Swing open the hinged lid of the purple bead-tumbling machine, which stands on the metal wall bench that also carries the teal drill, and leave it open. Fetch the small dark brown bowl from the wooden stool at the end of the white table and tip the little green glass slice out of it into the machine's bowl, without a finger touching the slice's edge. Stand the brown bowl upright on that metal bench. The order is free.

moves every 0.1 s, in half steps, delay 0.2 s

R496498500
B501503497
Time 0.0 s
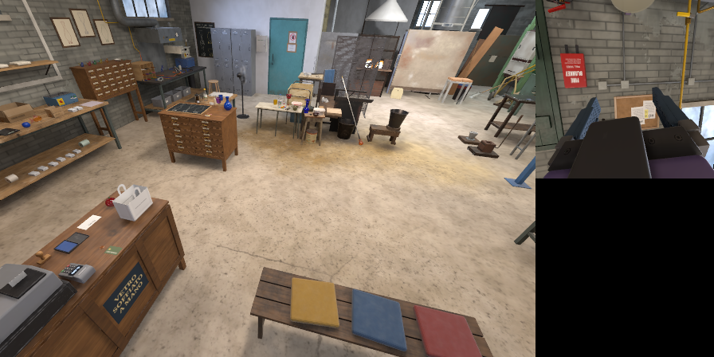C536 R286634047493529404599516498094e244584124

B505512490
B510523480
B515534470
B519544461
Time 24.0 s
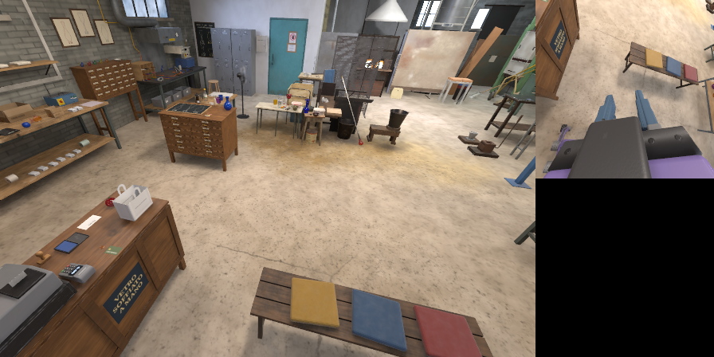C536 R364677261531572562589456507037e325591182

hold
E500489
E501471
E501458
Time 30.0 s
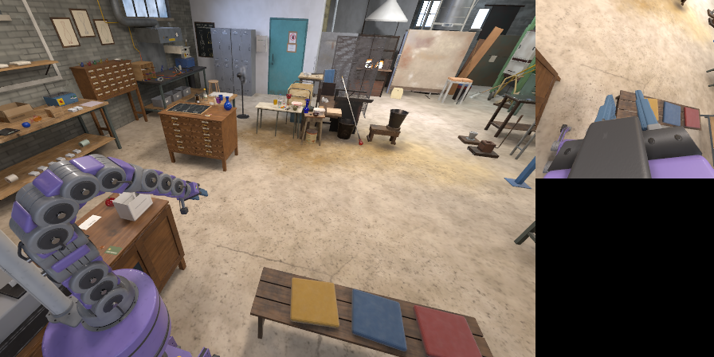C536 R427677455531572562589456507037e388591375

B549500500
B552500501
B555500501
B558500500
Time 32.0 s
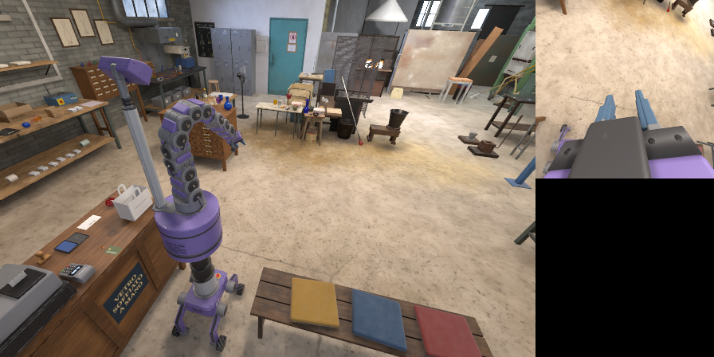C536 R460678593530572562589456508037e422591509

B572500500
B571500500
B570500501
B568500501
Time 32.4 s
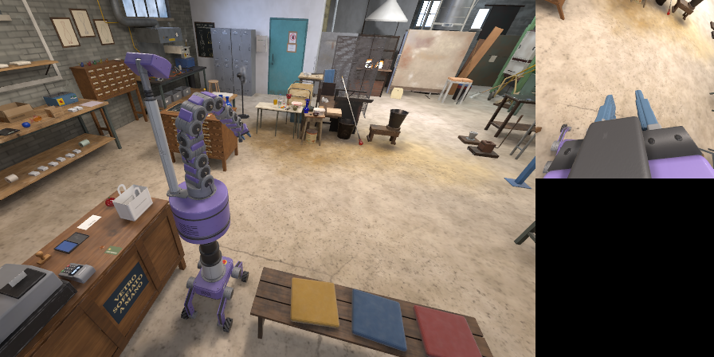C536 R467677624530572563589456508037e429591541

B566500500
B563500500
B561500500
B558500501
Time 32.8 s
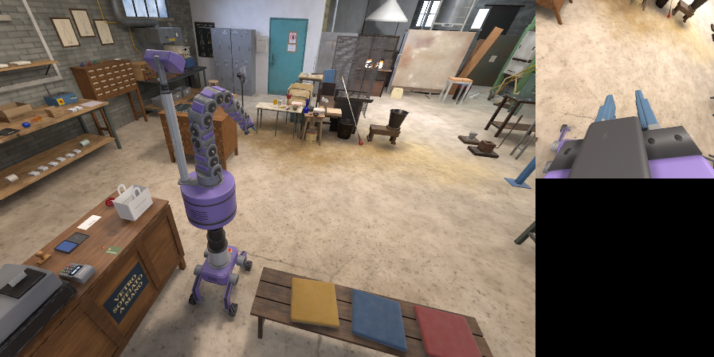C536 R474677653530572563589456508037e436591569

B555500501
B553500500
B549500500
B546500500
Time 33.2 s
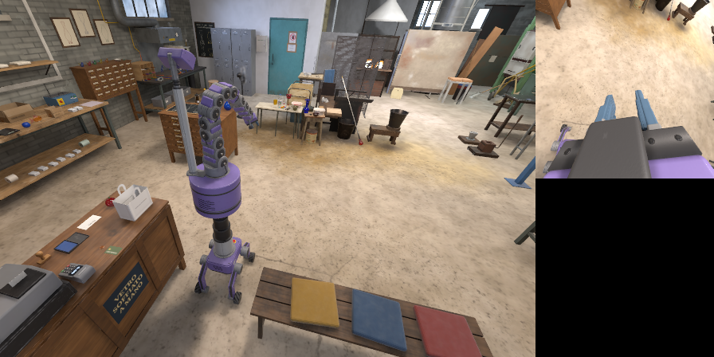C536 R480677677530572563589456508037e442591594

B542500500
B538500501
B534500501
B530500500
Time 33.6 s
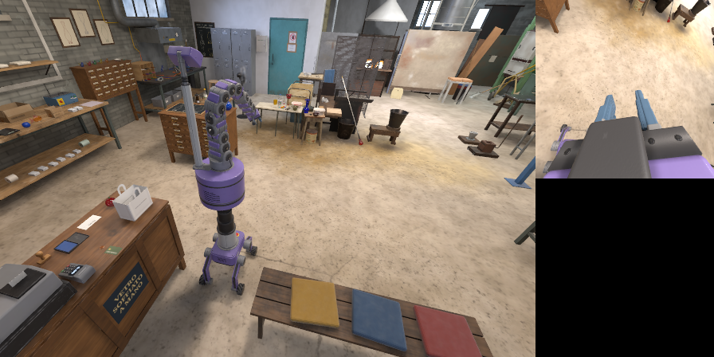C536 R484677696530572563589456508037e447591614

B526500500
B522500500
B518500500
B514500500
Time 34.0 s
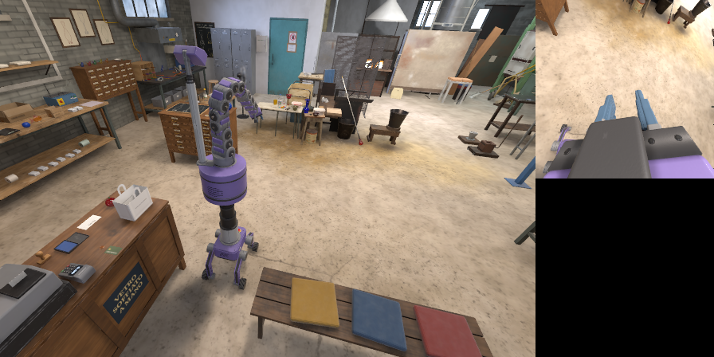C536 R487677708530572563589456509037e450591627

B509500500
B505500500
hold
B504499500
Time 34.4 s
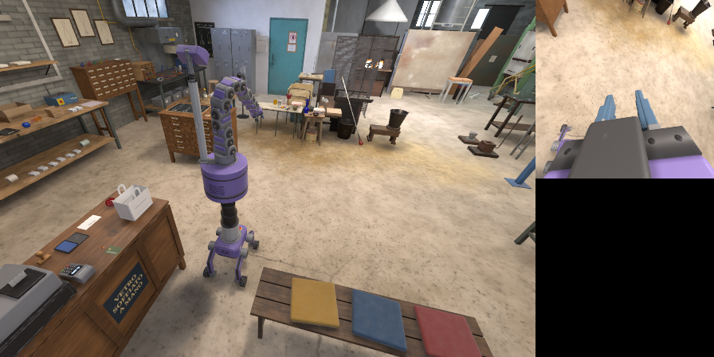C536 R488677714530572563589456509037e452591633

B508499500
B512499500
B516498499
B520498499
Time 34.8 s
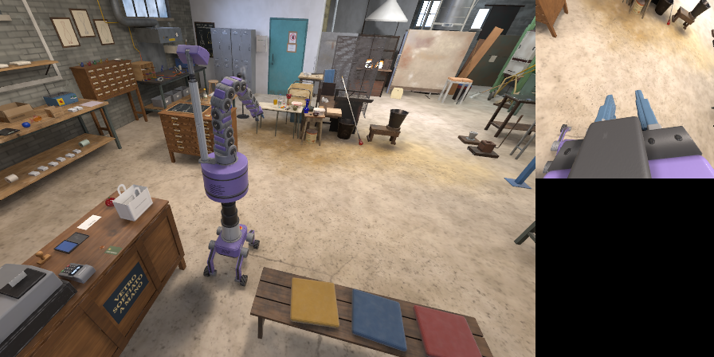C536 R489677716530572563589456509037e452591636

B525498499
B529497499
B533496499
B536496499
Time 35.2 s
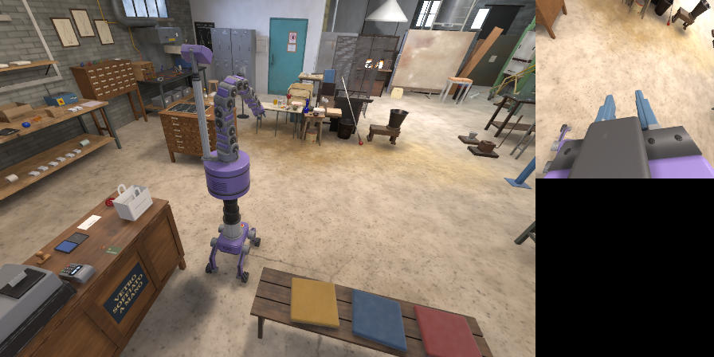C536 R493677724530572563589456508037e455591644

B540496498
B543495498
B547495498
B550495499
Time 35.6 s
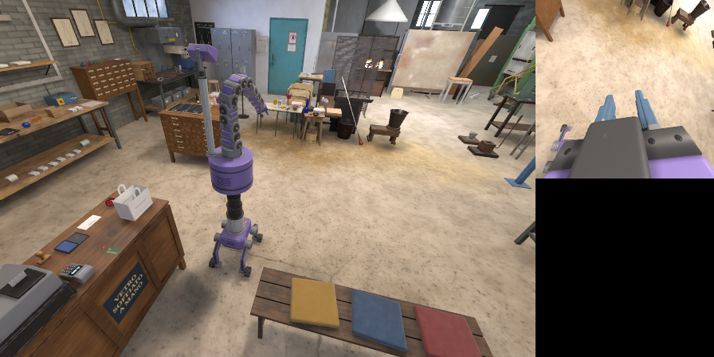C536 R499677739530572563589456508037e461591658

B554494498
B556494498
B559494498
B562493498
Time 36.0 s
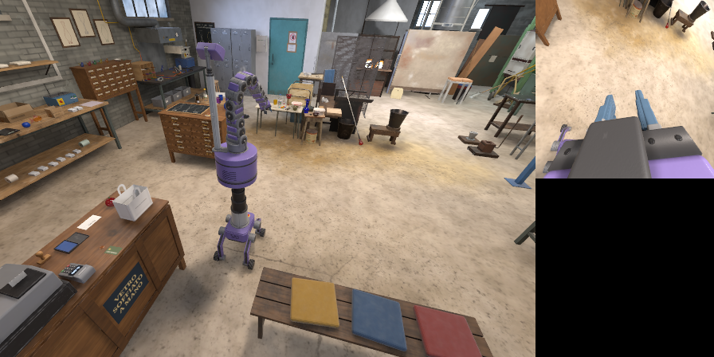C536 R507677760531572562589455507037e468591678

B564493498
B566493497
B568493497
B570492498
